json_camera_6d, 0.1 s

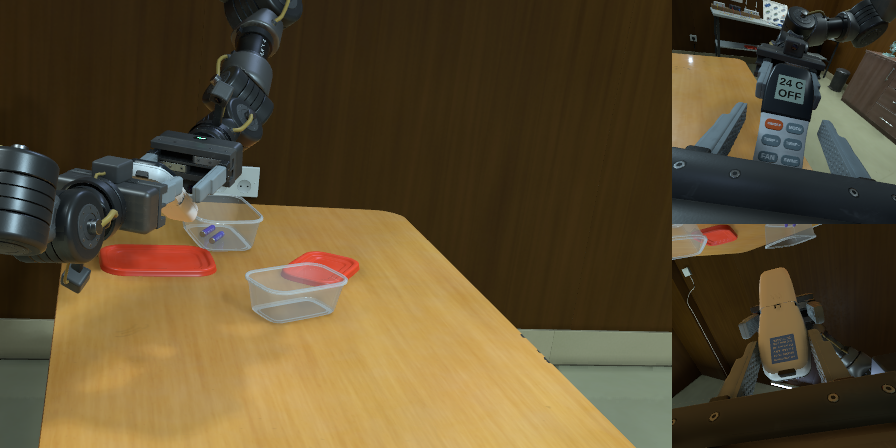R -219 -49 1119, 25 -25 94, -96 -18 22, 53. L -209 -47 1165, -27 41 -87, -96 -18 22, 80. Camera 474, 11 -95 -28
{"right": {"position": [-0.219, -0.049, 1.119], "rotation": [-0.111, 0.953, 0.281, -0.961, -0.175, 0.215], "gripper": 0.053}, "left": {"position": [-0.209, -0.047, 1.165], "rotation": [0.070, -0.896, -0.439, -0.960, -0.180, 0.215], "gripper": 0.080}}

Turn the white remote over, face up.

{"right": {"position": [-0.219, -0.049, 1.119], "rotation": [-0.110, 0.953, 0.283, -0.961, -0.175, 0.216], "gripper": 0.043}, "left": {"position": [-0.209, -0.047, 1.165], "rotation": [0.069, -0.896, -0.440, -0.960, -0.179, 0.215], "gripper": 0.040}}
